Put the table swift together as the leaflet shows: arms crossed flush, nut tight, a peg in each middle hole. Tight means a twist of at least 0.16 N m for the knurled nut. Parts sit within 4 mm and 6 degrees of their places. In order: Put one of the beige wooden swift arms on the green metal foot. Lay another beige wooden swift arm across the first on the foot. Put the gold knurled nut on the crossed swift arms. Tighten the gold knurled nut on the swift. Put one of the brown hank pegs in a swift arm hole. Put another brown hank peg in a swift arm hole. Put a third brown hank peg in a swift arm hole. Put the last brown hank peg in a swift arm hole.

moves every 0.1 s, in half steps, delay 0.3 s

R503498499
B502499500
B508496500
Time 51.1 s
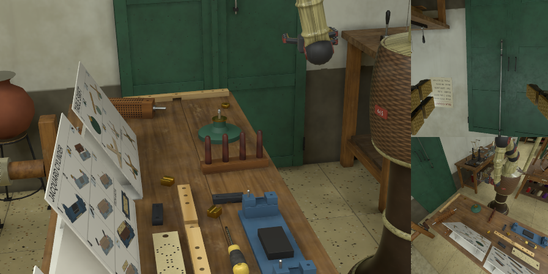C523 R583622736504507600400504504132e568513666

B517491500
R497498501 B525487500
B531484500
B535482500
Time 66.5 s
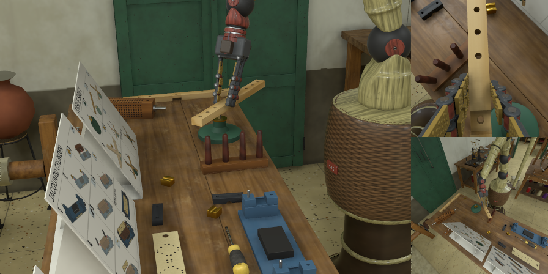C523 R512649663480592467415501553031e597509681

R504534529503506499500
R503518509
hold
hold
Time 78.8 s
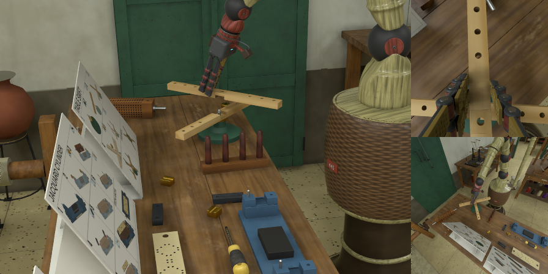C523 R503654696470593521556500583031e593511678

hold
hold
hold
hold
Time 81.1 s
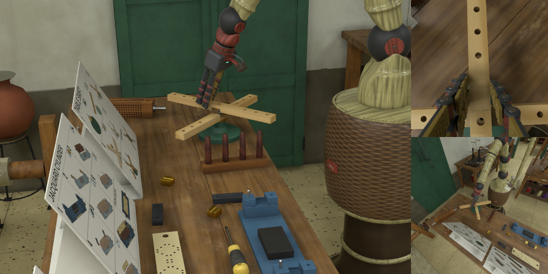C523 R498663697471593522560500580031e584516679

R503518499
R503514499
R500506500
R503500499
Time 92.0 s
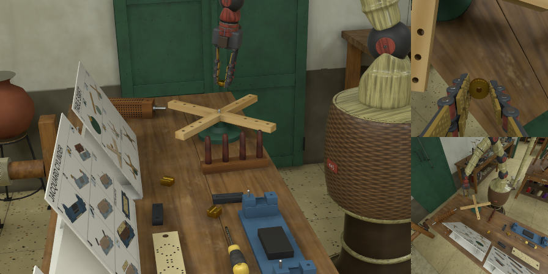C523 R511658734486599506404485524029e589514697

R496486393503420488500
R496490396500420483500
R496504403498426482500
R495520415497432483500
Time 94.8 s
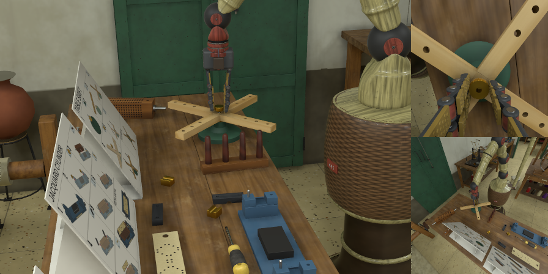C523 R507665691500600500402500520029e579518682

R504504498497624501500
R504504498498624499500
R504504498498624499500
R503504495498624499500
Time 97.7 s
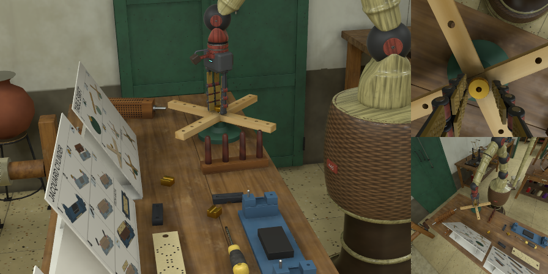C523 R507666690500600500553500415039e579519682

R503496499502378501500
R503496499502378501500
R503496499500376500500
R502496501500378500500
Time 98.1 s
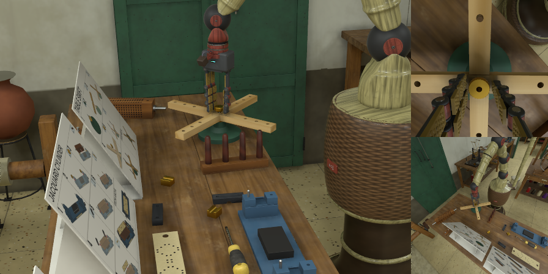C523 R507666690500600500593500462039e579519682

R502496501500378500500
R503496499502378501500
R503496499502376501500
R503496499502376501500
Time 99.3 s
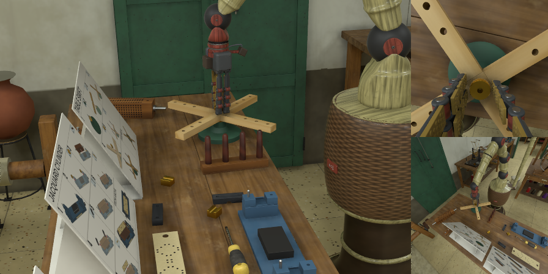C523 R507665690500600500442500582039e580519682

R501496498500378500500
R501496498502378501500
R503496499502386501480
R503496499502424501500
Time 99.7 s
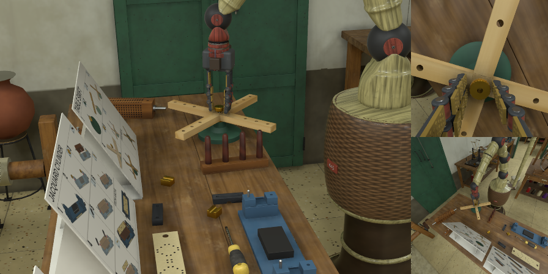C523 R507665690500600500400500510039e580519683

R503496499500468500500
hold
hold
hold
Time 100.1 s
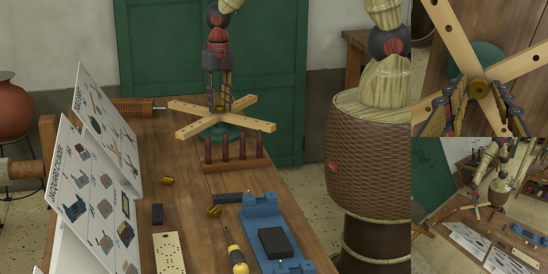C523 R507665690500600500415500447037e580519682

hold
hold
R502498501500508500500
R502498501500548500500
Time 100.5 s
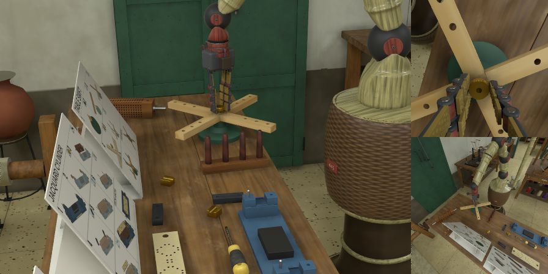C523 R507665690500600500415500447029e580519682

R503498499500592500500
R503498499500618500500e491500499
R503498499498622499500
R503498499498622499500
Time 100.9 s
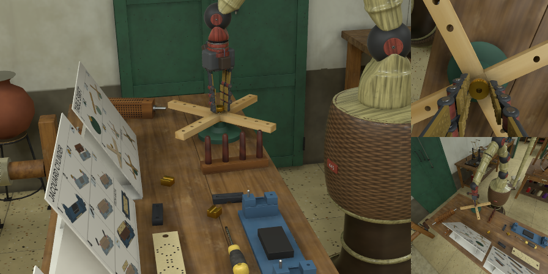C523 R507665690500600500406500466029e580519682

R503498499498622499500
R504498498498622499500
R504498498498624499500
R504498498497624501500
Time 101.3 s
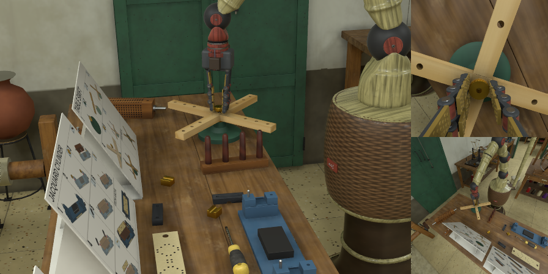C523 R507665690500600500412500548029e580519682

R504498498497624501500
R505498496497622501500
R505498496498622499500
R505498496498622499500
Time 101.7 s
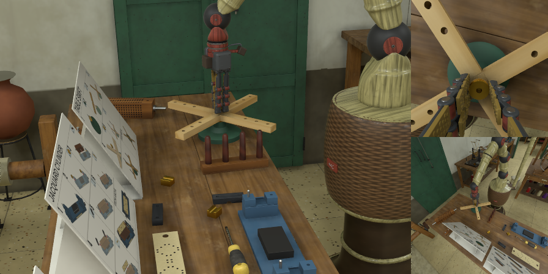C523 R507665691500600500479499598029e580519682

R503498495497624501500
R503498495497624501500
R503498495497624501500
R502498494497622501500
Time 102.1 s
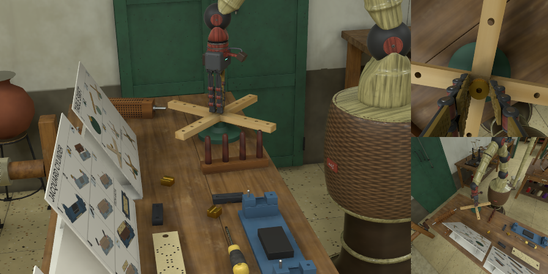C523 R507665691500600501560499580029e580519682

R502498494497622501500
R502498494497622501500
R501498496497624501500
R501498496497624501500
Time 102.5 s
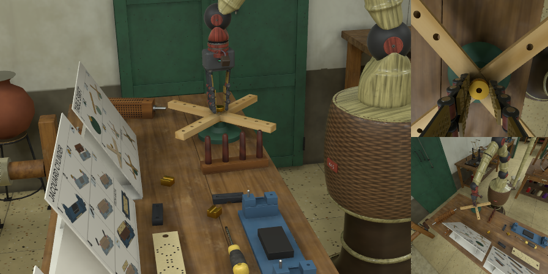C523 R508665691500600501600500507029e580520682

R501498496499614502510
R501498496499574502500
R499498497499532502500
hold
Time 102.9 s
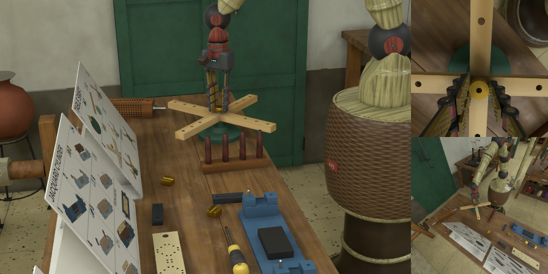C523 R508665691501600501571500429029e580520682

hold
hold
R503494499
hold
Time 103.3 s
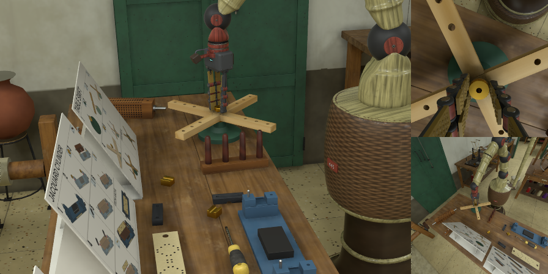C523 R507666690500600501552500415034e580520682

R501496498499492502500
R501498498500452500500
R503498499500408500500
R503496499502382501500
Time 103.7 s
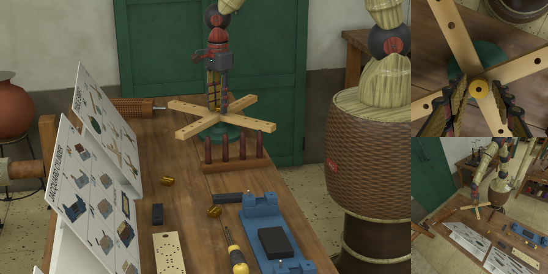C523 R507665690500600500553500415039e580520682

R503496499502378501500
R503496499502378501500
R503498499500378500500
R502498501500378500500
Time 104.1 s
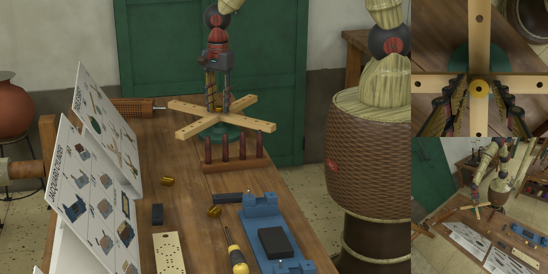C523 R507665690500600500593500463039e580520682

R502498501500376500500
R503496499502376501500
R503496499502378501500
R503496499502378501500
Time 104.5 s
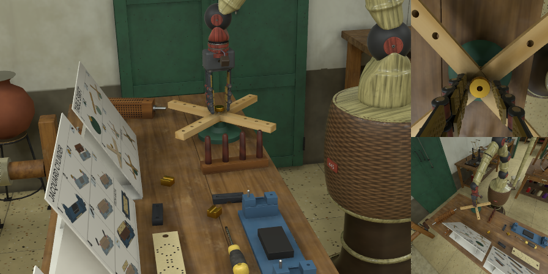C523 R507665690500600500589500545039e580520683

R503496499502378501500
R500496500502378501500
R500496500502378501500
R501498498503376499500
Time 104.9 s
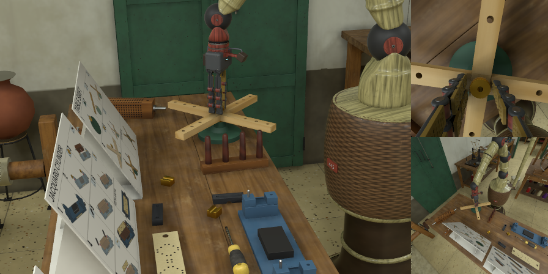C523 R507665690500600500524500597039e580520682

R503498499502376501500
R503496499500378500500
R502496501500378500500
R502496501502378501500
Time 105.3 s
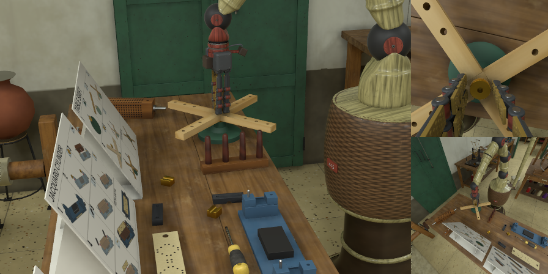C523 R507665690500600500442500581039e580520682

R503498499502378501500
R503496499502378501500
R501496498502384501500
R501496498500424500500
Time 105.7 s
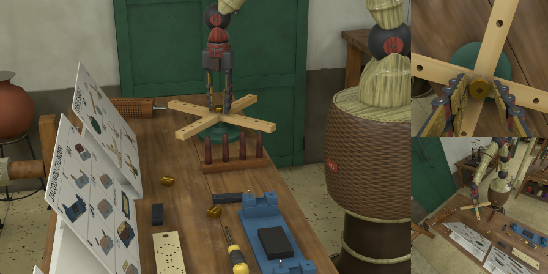C523 R507665691500600500400500510039e580520682

Re486492500
R503498499500496500500
hold
hold
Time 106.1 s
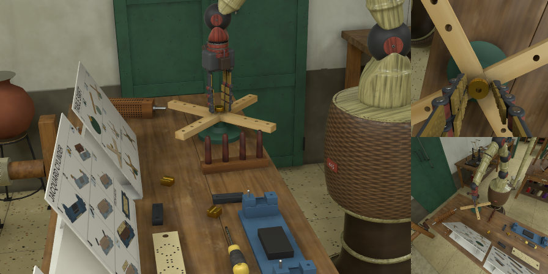C523 R507665690500600500415500447039e580520682

R503496499500500500480
R503496499
hold
hold
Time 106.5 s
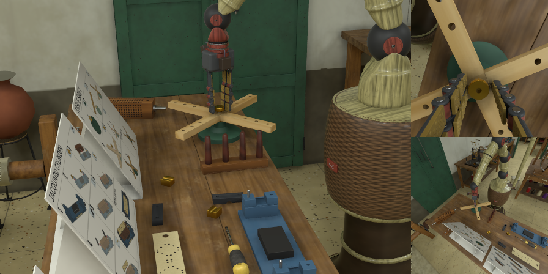C523 R507665690500600500415500447039e580520682

hold
hold
hold
hold
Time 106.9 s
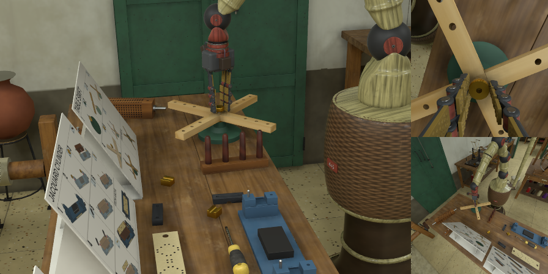C523 R507665690500600500415500447030e580520682

R503496499500526500500
R503496499500570500500
R503496499500606500500
R503496499500620500500
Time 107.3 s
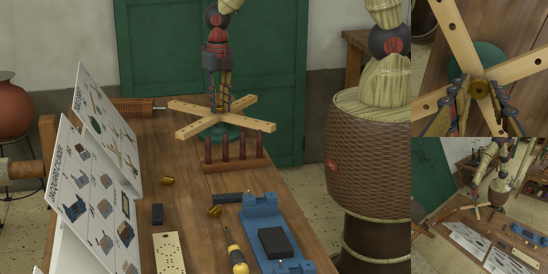C523 R507665690500600500412500452029e580520682

R503496499500624500500
R503496499497624501500
R503496499497622501500
R504496498498622499500
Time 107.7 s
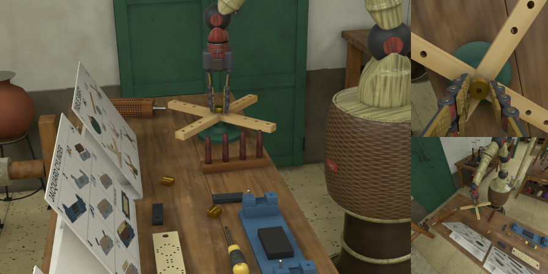C523 R507665690500600500404500528029e580520682

R504496498498622499500
R504496498498624499500
R505496496498624499500
R505496496498624499500
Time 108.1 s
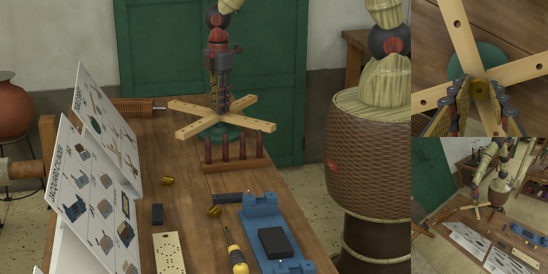C523 R507665691500600500458500591029e580520682

R505496496497622501500
R503496495497622501500
R503496495497622501500
R503496495497624501500
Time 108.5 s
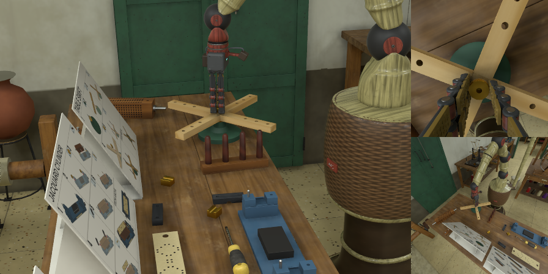C523 R507666691500600501541499591029e580520682

R503496495497624501500
R502496494496622502500
R502496494496622502500
R501496496496622502500
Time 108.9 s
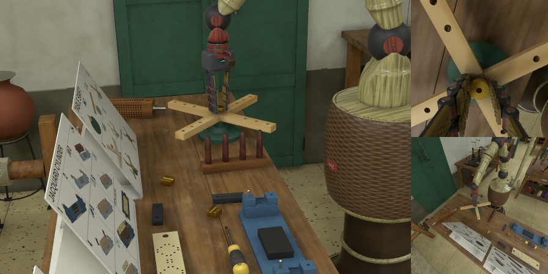C523 R507666691500600501596499528029e580520682

R501496496499624502500
R501496496499624502500
R501496496499598502510
R499496497499552502500
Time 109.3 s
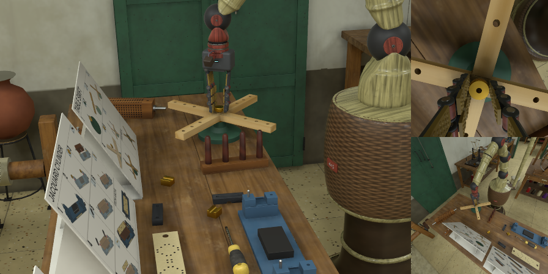C523 R508666691500600501584500446029e580520682

hold
R499496497
hold
hold
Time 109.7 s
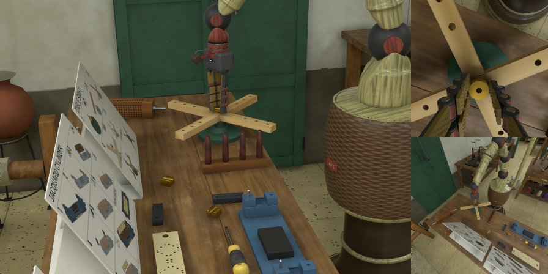C523 R507666690500600500552500415033e580520682

R503496499500474500500
R503496499500428500500
R501498498500392500500
R501498498500380500500
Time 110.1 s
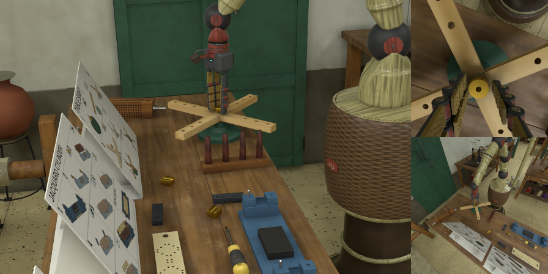C523 R507666690500600500557500418039e580520682

R503498499502378501500
R502496501502378501500
R503496499500376500500
R503496499500376500500
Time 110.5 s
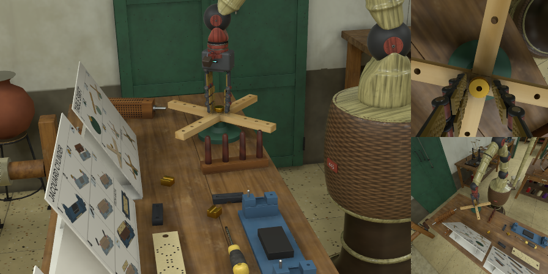C523 R507666690500600500599500483039e580520682

R503498499500378500500
R502496501502378501500
R502496501502378501500
R503496499502378501500
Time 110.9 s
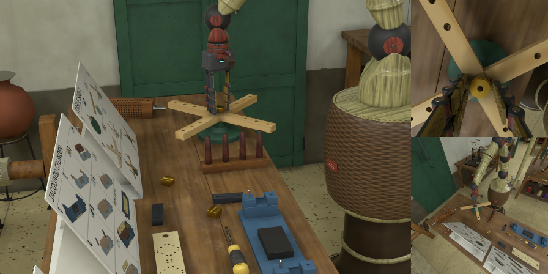C523 R507666690500600500577500564039e580520682

R503498499500378500500
R503498499500376500500
R503498499500376500500
R503496499502378501500
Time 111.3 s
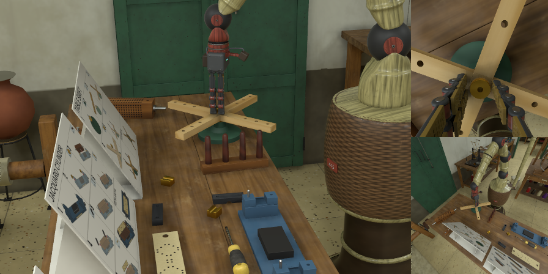C523 R507666690500600500503500600039e581520682

R501496498502378501500
R501496498502378501500
R502496501502378501500
R502496501502378501500
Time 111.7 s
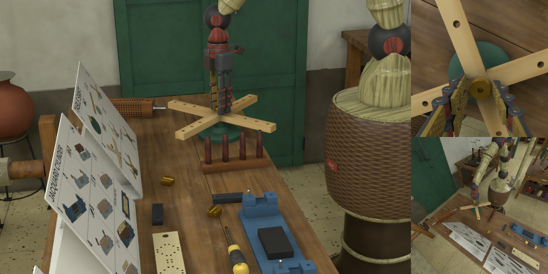C523 R507666690500600500426500567039e581520682

R503498499502378501500
R503498499500376500500
R503496499500402500480
R503496499500448500500
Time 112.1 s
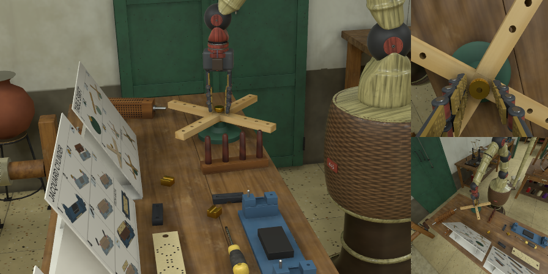C523 R507666690500600500401500489039e581521682

hold
hold
hold
hold
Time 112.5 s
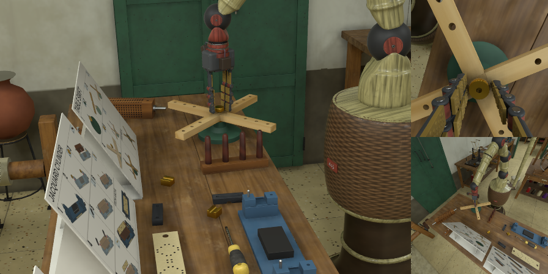C523 R508666690500600500415500447039e581521682

hold
hold
hold
hold
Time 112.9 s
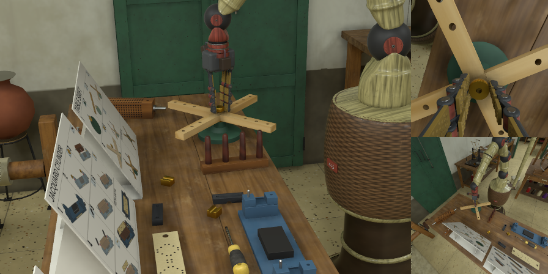C523 R507666690500600500415500447030e581521682

R502496501500526500500
R502498501500574500500
R502498501500612500500
R503498499500626500500
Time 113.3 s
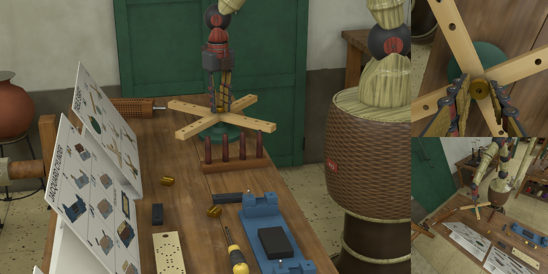C523 R507666690500600500412500452029e581521682

R503498499500626500500
R503498499498628499500
R503498499497628501500
R506498499497628501500
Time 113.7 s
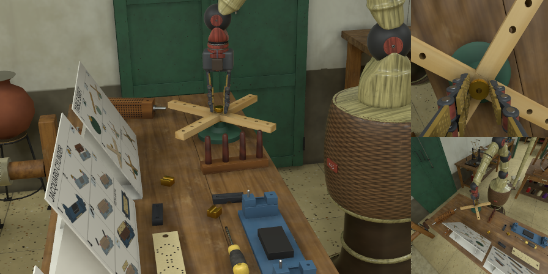C523 R507666690500600500405500531029e581521682

R506498499498628499500
R504498498498628499500
R505498496498628499500
R505498496498628499500
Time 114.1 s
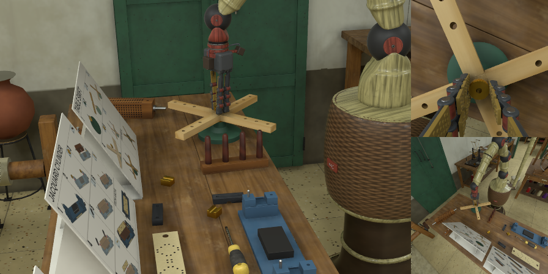C523 R507666691499600500465500593029e581521682

R505498496498628499500
R503498495497626501500
R503498495497626501500
R503498495497628501500
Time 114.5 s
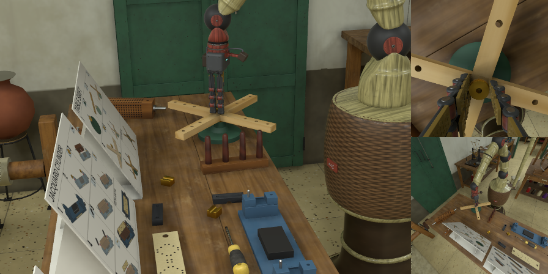C523 R507666691500600501550499586029e581521682

R502498494497628501500
R502498494497628501500
R502498494496614502500
R501498496496590502500
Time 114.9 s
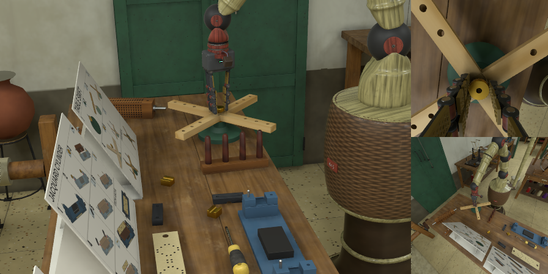C523 R507666691500600501599499515029e581521682

R501496496499572502500
R499496494499566502500
R499496494499552502500
R501496496497528501500
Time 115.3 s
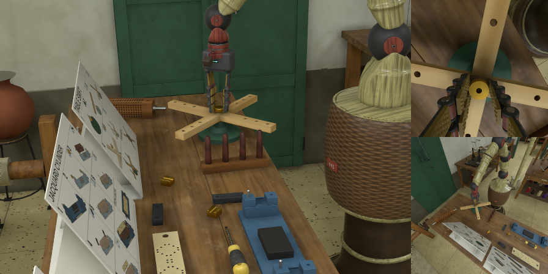C523 R508666691500600501587500451029e581521682

R499496497
hold
hold
R501496498500502500515
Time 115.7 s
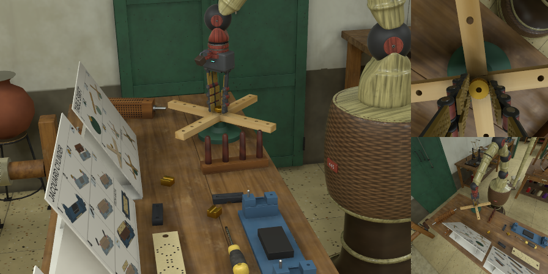C523 R508666691500600500574500433029e581521682

hold
hold
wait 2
R501496498
hold
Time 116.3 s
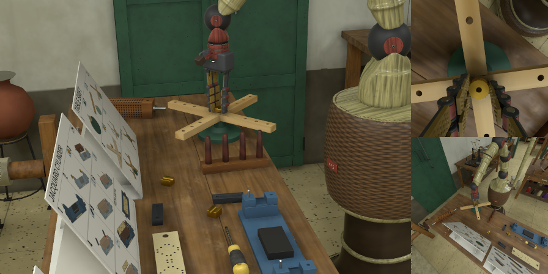C523 R508666690500600500574500432030e581521682

hold
R503490499
R503480499499498502500
R505462496499490502494
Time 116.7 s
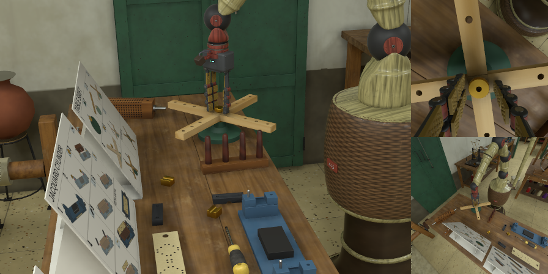C523 R507666690500600500573500432044e581521682

R510442492501478503500
R516432484501460506500
R525436474500442507500
R536452464500430507500
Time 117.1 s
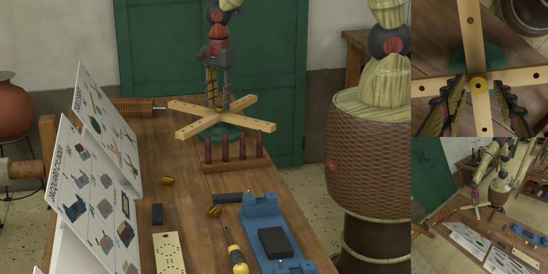C523 R508660690499600500578500437044e586518682

R541466458500424507500
R544480453502422508500
R547488449503422509500
R551492447505422511500
